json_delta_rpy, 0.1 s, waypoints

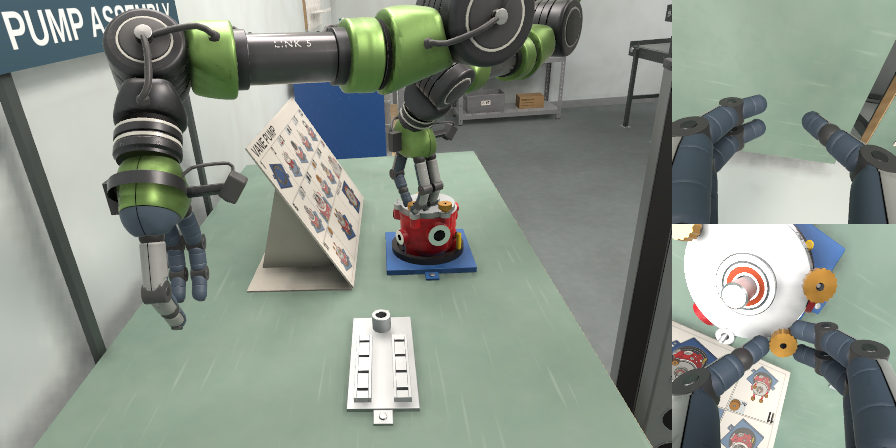R 374 140 978, 0 1 -100, -69 72 1, 18, tips 0 -21 144, 12 14 145, -12 14 145. L 560 587 1053, 0 0 -100, -27 96 0, 30, tips 0 24 145, 12 -23 147, -12 -23 146. Base. Camera 280 959 1319, 26 -87 -41, -97 -24 -9

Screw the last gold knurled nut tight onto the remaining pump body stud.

{"right": {"position": {"x": -0.5, "y": -1.1, "z": 0.7}, "rotation": {"roll": -0.3, "pitch": -0.5, "yaw": 35.9}, "grip": 0.17, "thumb": {"thumb_x": 0.0, "thumb_y": -1.1, "thumb_z": -0.1}, "index": {"index_x": 0.0, "index_y": 0.6, "index_z": -0.3}, "middle": {"middle_x": 0.0, "middle_y": 0.9, "middle_z": 0.2}}, "left": {"position": {"x": -0.3, "y": -0.9, "z": 0.7}, "rotation": {"roll": 0.0, "pitch": 0.0, "yaw": 0.6}, "thumb": {"thumb_x": 0.0, "thumb_y": 0.1, "thumb_z": 0.0}, "index": {"index_x": 0.0, "index_y": 0.2, "index_z": -0.1}, "middle": {"middle_x": 0.0, "middle_y": -0.1, "middle_z": -0.1}}, "base": {"forward": -0.2, "left": 0.0, "turn_left": 0.0}}
